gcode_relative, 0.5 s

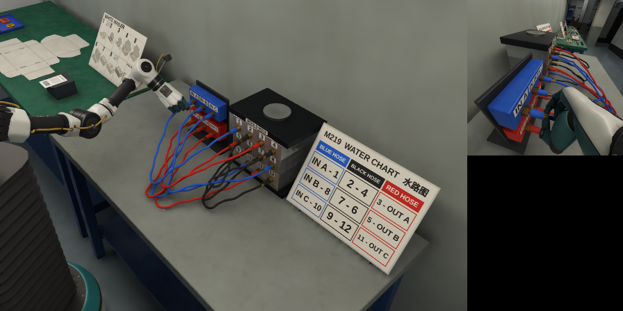R 617 -498 1014, 43 -26 -86, -51 -86 0, 0, tips 15 37 105, 18 57 110, 7 45 63, -10 43 56, -22 42 51. Base. Camera -729 -1210 2010, 72 27 -64, 36 -93 1

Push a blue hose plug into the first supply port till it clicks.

G91 G1 X9.6 Y-2.1 Z2.1 A0.0 B-0.1 C0.0 S0.5
M100 (thumb) 0.1 1.1 -0.2
M100 (index) 0.7 -1.0 -0.6
M100 (base) -0.4 0.1 0.0
